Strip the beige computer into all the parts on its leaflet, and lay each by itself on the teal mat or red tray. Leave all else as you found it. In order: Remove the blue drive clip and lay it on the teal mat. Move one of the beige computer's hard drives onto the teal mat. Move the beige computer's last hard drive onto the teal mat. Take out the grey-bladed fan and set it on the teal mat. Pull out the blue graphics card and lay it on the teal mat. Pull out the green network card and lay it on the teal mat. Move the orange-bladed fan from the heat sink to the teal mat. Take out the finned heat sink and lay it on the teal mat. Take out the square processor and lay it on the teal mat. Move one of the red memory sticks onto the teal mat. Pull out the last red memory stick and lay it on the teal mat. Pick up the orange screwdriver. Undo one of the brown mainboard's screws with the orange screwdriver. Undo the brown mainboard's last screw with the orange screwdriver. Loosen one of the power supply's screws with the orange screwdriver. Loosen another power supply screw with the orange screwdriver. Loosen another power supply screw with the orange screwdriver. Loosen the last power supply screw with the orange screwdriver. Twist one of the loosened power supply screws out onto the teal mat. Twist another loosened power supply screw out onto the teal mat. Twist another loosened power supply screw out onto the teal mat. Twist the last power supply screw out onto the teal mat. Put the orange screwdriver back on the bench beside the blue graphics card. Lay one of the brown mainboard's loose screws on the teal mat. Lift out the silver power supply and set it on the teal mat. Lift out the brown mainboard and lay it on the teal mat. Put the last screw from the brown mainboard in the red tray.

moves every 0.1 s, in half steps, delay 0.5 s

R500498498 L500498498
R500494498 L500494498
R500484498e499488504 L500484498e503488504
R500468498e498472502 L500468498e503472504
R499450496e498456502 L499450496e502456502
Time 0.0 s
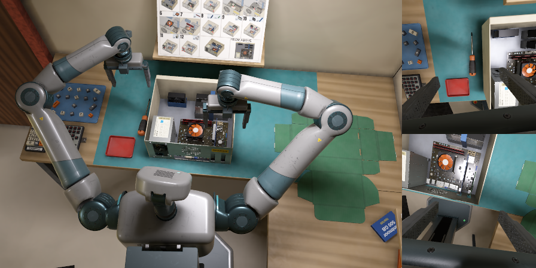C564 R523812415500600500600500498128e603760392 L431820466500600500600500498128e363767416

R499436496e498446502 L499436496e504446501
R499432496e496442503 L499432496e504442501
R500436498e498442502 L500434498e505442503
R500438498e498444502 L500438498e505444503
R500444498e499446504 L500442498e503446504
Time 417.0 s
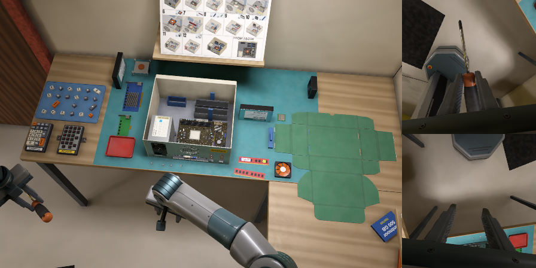C564 R477810329493600501407494535055e542728272 L358815341516598490569496573027e275748304

hold
hold
hold
hold
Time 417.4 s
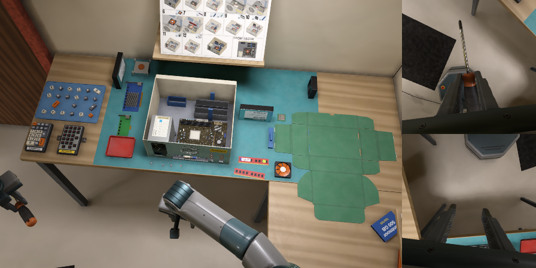C564 R487813326499600501406499533055e548734267 L348813340501600500574500567027e273744299

B503498500
B509496500
B516493500
B522489500
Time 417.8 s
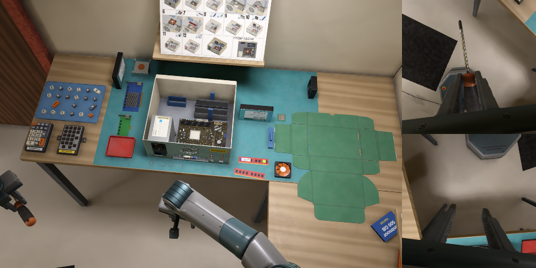C564 R487813326500600500406500533055e548734267 L347813340500600500574500567027e273743299

B528486499
B533483499
B538481499
B543479500
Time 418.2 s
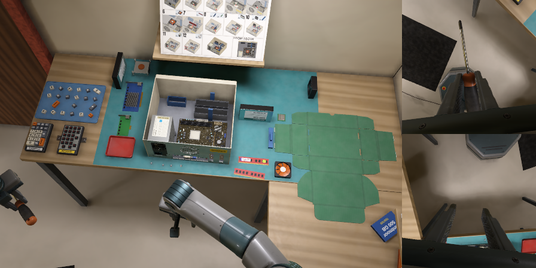C564 R488813327500600501406500533055e549734269 L348813342500600500574500567027e274743301

B547477500
B551475499
B554473499
B556473499
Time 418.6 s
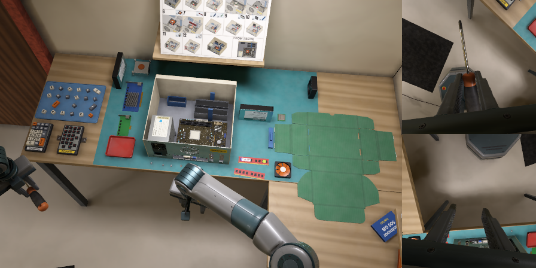C564 R496813340500600500406500533055e556734280 L357813354500600500574500567027e281743312

B557472499
B558471499
B558471499
B557472499
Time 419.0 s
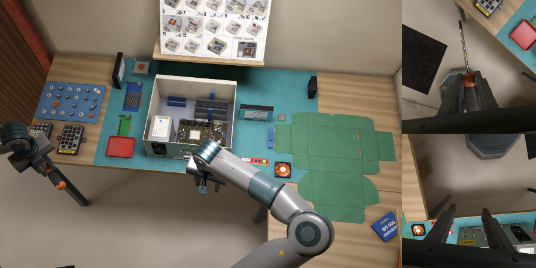C564 R508813359500600501406500533055e568734298 L369813374500600500574500567027e293743331

B555473499
B553474500
B551475500
B547477499
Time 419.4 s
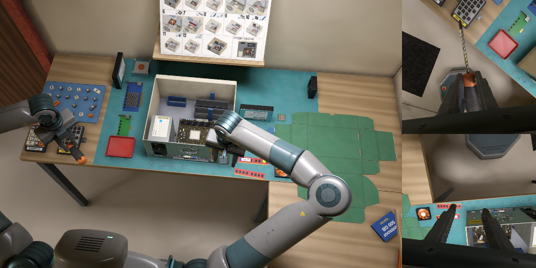C564 R524813382500600500406500534055e583734321 L384813397500600500574500567027e308743354

B543479499
B538481499
B533483500
B527487500
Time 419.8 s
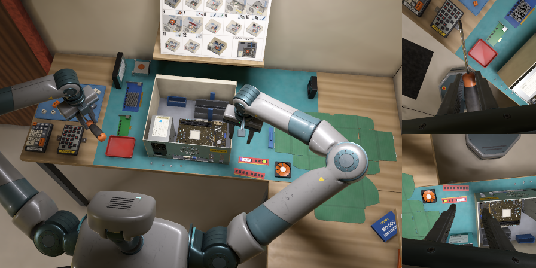C564 R538813404500600500406500534055e597734343 L399813420499600500574501567027e322743377

B521490500
B515493499
B509495500
hold
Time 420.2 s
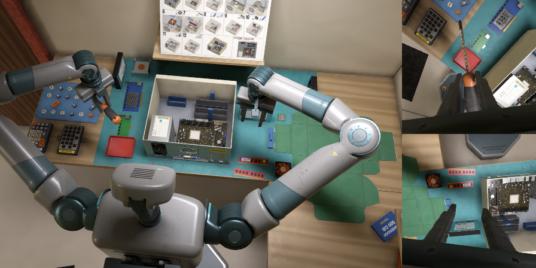C564 R549813421500600500406500534055e609734360 L410813437499600500575501567027e333743395

hold
hold
hold
hold
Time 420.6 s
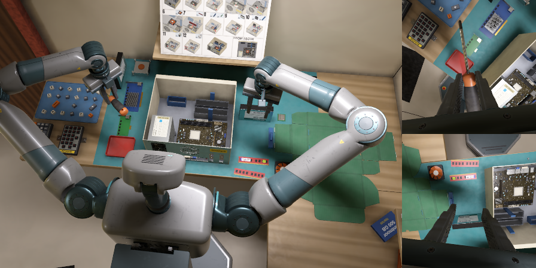C564 R554813429500600500406500534055e615734369 L415813444499600500575501567027e339743404

hold
hold
hold
R488518497500496500500 L507526505500510498500
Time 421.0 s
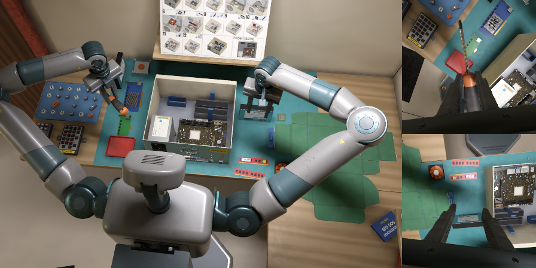C564 R554813428500600501406500534055e615733370 L415813444500600500575500567027e340743405

R478538500500494500500 L516558516499520494500
R470554503500492500500 L525594527499532492500
R468556506500492500500 L530614535501540490500e513560541
R476540503500492500500 L534622536501544488500e515564543
